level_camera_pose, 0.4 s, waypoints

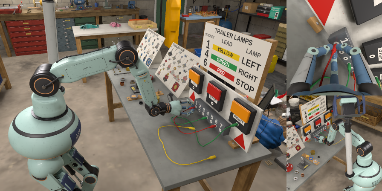R 289 679 1027, 93 20 31, 37 -49 -79, 10, tips 0 -13 148, 12 7 147, -11 7 148. Base. Camera 1545, 0 50 87, 100 -1 0
R572670507593520531537451421010t500500500i500500500m500500500 B500500500

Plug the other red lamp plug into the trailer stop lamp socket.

R572669507593520531537451421017t500524484i472483476m529483475
